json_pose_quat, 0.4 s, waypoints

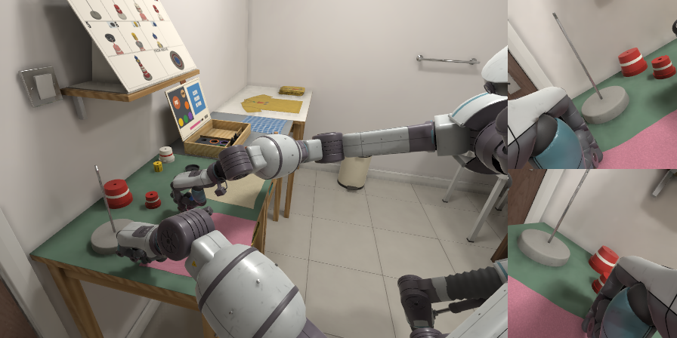R 978 69 817, 27 0 -96, 96 1 27, 0, tips 29 54 100, 28 49 148, 8 55 93. L 984 287 816, 26 -11 -96, -96 6 -27, 0, tips 30 -54 100, 28 -50 150, 8 -54 93. Base. Camera 611 691 1359, 19 -85 -49, -97 -24 3
{"right": {"position": [0.978, 0.069, 0.817], "rotation": [0.096, 0.697, 0.704, 0.094], "gripper": 0.000, "thumb": [0.029, 0.054, 0.100], "index": [0.028, 0.049, 0.148], "middle": [0.008, 0.055, 0.093]}, "left": {"position": [0.984, 0.287, 0.816], "rotation": [0.060, -0.672, 0.726, -0.132], "gripper": 0.000, "thumb": [0.030, -0.054, 0.100], "index": [0.028, -0.050, 0.150], "middle": [0.008, -0.054, 0.093]}, "base": [0.000, 0.000, 0.000]}

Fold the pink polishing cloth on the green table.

{"right": {"position": [1.015, 0.068, 0.814], "rotation": [0.098, 0.698, 0.703, 0.096], "thumb": [0.030, 0.054, 0.101], "index": [0.028, 0.050, 0.149]}, "left": {"position": [1.019, 0.287, 0.812], "rotation": [0.062, -0.673, 0.725, -0.132], "thumb": [0.030, -0.055, 0.100], "index": [0.027, -0.051, 0.150]}}
